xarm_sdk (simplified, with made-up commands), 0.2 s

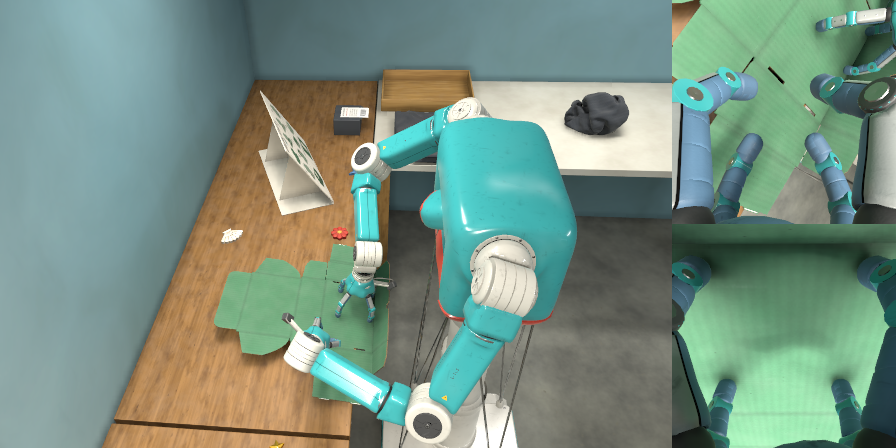R 329 -58 836, 17 0 -99, 70 70 12, 115, tips 0 -64 123, 64 0 123, 0 64 123, -64 0 123. L 406 156 948, -4 -67 -74, 0 -74 67, 50, tips 0 32 123, 31 0 123, 0 -31 123, -31 0 123. Base. Camera 249 984 2102, 9 -74 -67, -100 -8 -4
right.set_servo_cartesian([329.1, -58.3, 836.5, 172.9, 7.0, 133.9])
right.set_gripper_position(776)
right.move_thumb(0.0, -64.2, 123.4)
right.move_index(64.1, 0.0, 122.7)
right.move_middle(0.0, 64.2, 123.3)
right.move_ring(-64.5, 0.0, 123.4)
left.set_servo_cartesian([405.6, 156.0, 948.0, 137.8, 1.6, -1.4])
left.set_gripper_position(334)
left.move_thumb(0.0, 31.6, 123.2)
left.move_index(31.4, 0.0, 122.9)
left.move_middle(0.0, -31.4, 122.9)
left.move_ring(-31.1, 0.0, 123.2)
base.move(0.0, 0.0, 0.0)

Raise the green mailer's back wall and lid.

right.set_servo_cartesian([328.3, -59.6, 835.5, 168.4, 11.4, 133.2])
right.set_gripper_position(773)
right.move_thumb(0.0, -63.1, 123.4)
right.move_index(64.1, 0.0, 123.7)
right.move_middle(0.0, 64.4, 123.4)
right.move_ring(-63.5, 0.0, 123.7)
left.set_servo_cartesian([418.2, 164.9, 943.1, 131.7, 5.4, 2.8])
left.set_gripper_position(337)
left.move_thumb(0.0, 31.8, 123.2)
left.move_index(31.7, 0.0, 123.0)
left.move_middle(0.0, -31.7, 123.0)
left.move_ring(-31.5, 0.0, 123.3)
